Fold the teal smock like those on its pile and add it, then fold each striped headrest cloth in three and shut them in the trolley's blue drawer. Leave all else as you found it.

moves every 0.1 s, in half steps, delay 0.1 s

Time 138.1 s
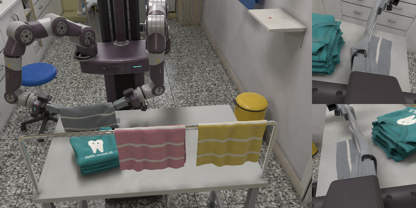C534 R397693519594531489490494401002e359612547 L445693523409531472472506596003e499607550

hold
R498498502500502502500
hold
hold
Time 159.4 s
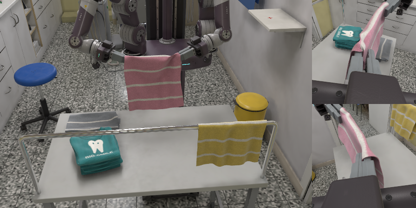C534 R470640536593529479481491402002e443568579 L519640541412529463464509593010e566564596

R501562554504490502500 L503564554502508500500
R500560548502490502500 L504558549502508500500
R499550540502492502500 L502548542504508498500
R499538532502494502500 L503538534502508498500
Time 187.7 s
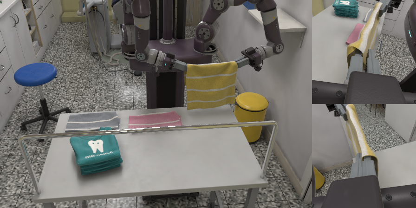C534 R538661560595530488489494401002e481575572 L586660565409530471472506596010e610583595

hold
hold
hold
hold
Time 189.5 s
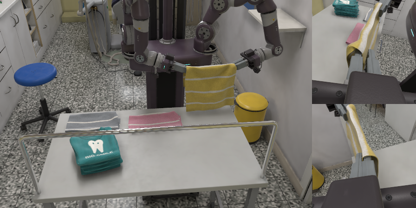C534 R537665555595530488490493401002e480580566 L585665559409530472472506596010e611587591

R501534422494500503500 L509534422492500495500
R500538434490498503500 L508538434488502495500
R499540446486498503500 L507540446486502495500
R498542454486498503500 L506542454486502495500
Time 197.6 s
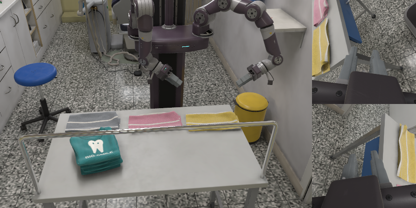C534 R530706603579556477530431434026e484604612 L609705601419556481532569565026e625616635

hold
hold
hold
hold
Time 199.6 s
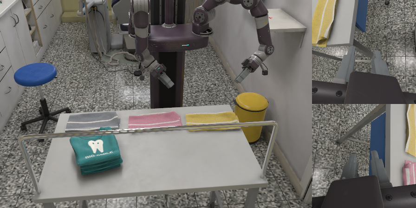C534 R516710599565569466525439425026e478601614 L606700598437564456492551586032e618602641

R465508489503510508500 L493486489512474499500
R467508489503512508500 L493486487512474499503
R469510489503512508500 L493488487510474499500
R469510489503510508500 L493490489510474499500
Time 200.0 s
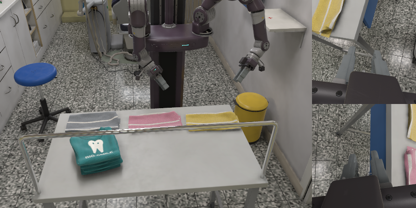C534 R510712597558572463523442422026e475601614 L605698595446568451478544587035e613596642

R469508489501510508500 L493492491512474499500
R473508492501510508500 L491492489512474499500
R475510492502510506500 L491492489510474499500
R475512490500508506500 L493494489510472499503
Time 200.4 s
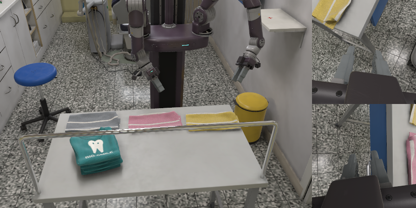C534 R504714595552576461520444419026e473601614 L604697593456573447461537584035e608591642

R475512488498506506500 L493498489508470501500
R475512488498508506500 L491498491506466502500
R475514488498508504500 L489498491504464502500
R475516488498508504500 L487498493502466502500
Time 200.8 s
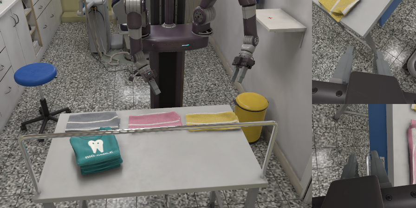C534 R499717592547577457518444419026e470603613 L602696590468575442441532574038e602589642

R475516486498508506500 L489500493502466504500
R475516486500508506500 L489500493502464504503
R477518486500508506500 L487500491502464502500
R477518488498506506500 L485502493504464502500
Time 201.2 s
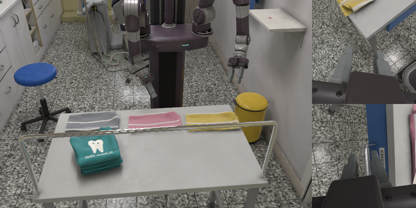C534 R493721588541579454515444419026e469607612 L600697588484576437421529554041e595588642

R475516486498506504500 L485502493504464504500
R477518486498508504500 L487500491502464504500
R479518486498508506500 L489500489502466502500
R479516488498508506500 L491502489504466502503
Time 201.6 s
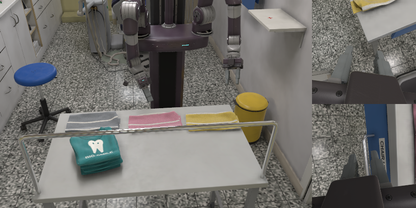C534 R488726585536579450513443419026e467611611 L597697585499577436409525532041e587588642

R481514488498508506500 L491502487504464502500
R481516488498508506500 L491502485502464502500
R483516491498508504500 L493502483502464504500
R483512489498508504500 L495504482504466504500
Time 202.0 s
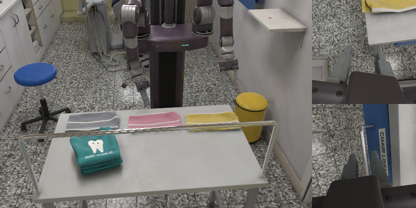C534 R484729582530579447510442419026e466614610 L595698582513578439403522507044e579589641

R485510491500508506500 L496504472511476507500e481504484
R487510493500508506500 L499504462519486512503e494504473
R489508493498506506500 L502504448521492514500
R490506495498506504500 L503504440521494512500
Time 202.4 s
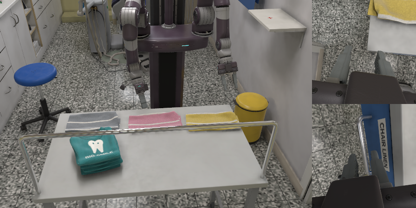C534 R481732580525580445508442419026e466616610 L594700573514586450401515497047e578590635

R494504498 L499504460513496507500
R498500500500502502500
hold
L500494504
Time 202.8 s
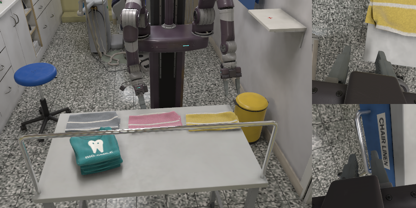C534 R481732579522580444507442419026e467617610 L594700568512589456401511496047e579590629

hold
hold
hold
L501500492504498502500
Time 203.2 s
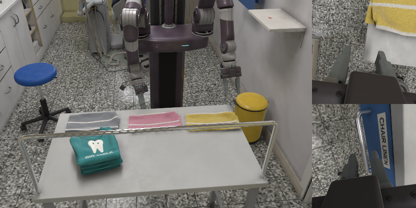C534 R481732579522580444507442419026e467617610 L594700568512589456401511496047e579590629

L501502464511496509500
L501508442517494511500
L503512434517496509500
L506508432516496505503
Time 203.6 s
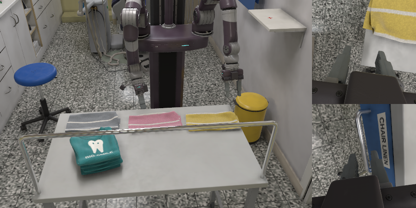C534 R481732579522580444507442419026e467617610 L595702560507593465400505494047e582591615

R500498504 L503502434514496505500
L503502440511498507500
L502504446511498507500
L503504460512498505500
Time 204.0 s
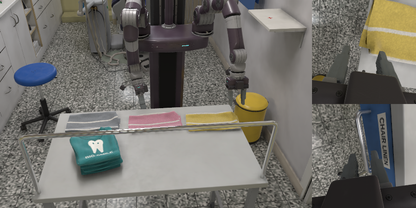C534 R481732579522580444507442419026e467617610 L596703544503597477400501492050e583602608

L501500482
hold
hold
hold
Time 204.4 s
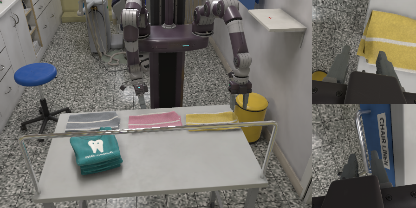C534 R481732579522580444507442419026e467617610 L596704542502598480400500491050e583604607

L500498500
hold
R502500500
hold
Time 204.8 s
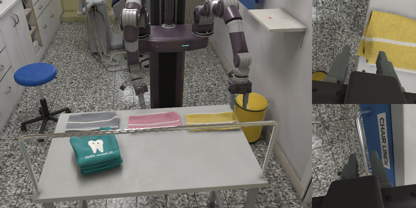C534 R481732579522580444507442419026e467617610 L596704542502598479400500491050e583605607

R500498500
hold
hold
R502510496
R507522489
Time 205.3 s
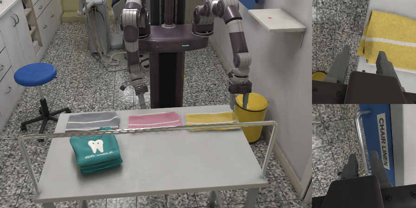C534 R481733578522580444507441419026e467618609 L596704542502598479400500491050e583605607

R508532481
R508536479
R510538479
R510536477
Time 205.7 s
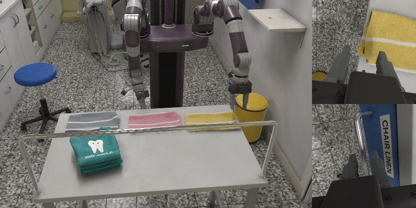C534 R483741574523580444507442419026e470626607 L596704542502598479400500491050e583604607

R508532479
R505526486
R502512494
R502502498
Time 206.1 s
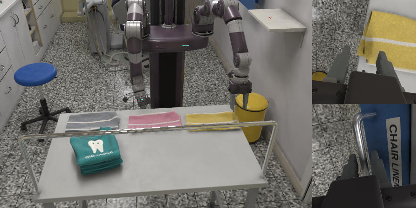C534 R484747570522580444507442419026e471631605 L596704542502598479400500491050e583604607

hold
R500498502498500500488
hold
R498498502500500500500
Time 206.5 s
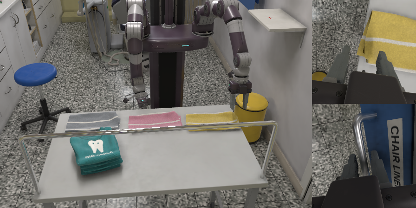C534 R485747570522579444507441420014e471632605 L596704542502598479400500491050e583604607

hold
R500498502500500500486
hold
hold
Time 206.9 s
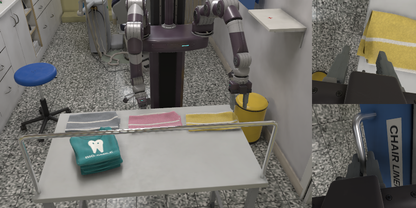C534 R484747570522580444507441420012e471631605 L596704542502598479400500491050e583604607

hold
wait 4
Re499502490
Re499502482
Re498502476 Le500502496
